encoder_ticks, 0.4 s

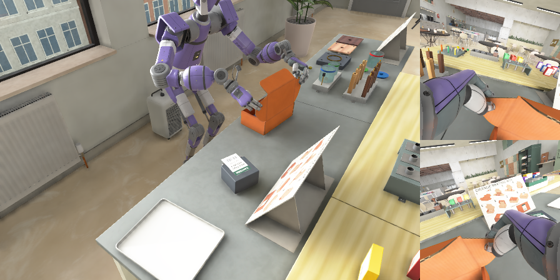R joints 93 53 -67 99 35 -46 105, 672 -179 190, 41 60 -69, 85 -53 4, 0, tips 14 39 123, 24 49 125, 8 53 125, -10 41 58. L joints 65 24 -16 99 25 -67 69, 673 159 191, 40 -60 -69, -85 -52 -4, 0, tips 14 -40 124, 24 -50 125, 7 -56 126, -10 -41 57. Torso joints 367. Base. Camera 1370 -1135 925, -58 53 -62, 69 72 -3
3109,2649,1287,3179,2450,1524,3247,0,14,39,123,24,49,125,8,53,125,-10,41,58,2789,2322,1862,3180,2332,1288,2828,0,14,-40,124,24,-50,125,7,-56,126,-10,-41,57,367,0,0,2048

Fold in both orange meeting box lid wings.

3044,2603,1327,3280,2239,1293,3478,0,18,59,115,21,40,121,5,41,119,-10,42,57,2734,2245,1848,3276,2069,1193,3012,0,19,-62,115,21,-40,121,5,-42,119,-10,-43,56,367,0,0,2048
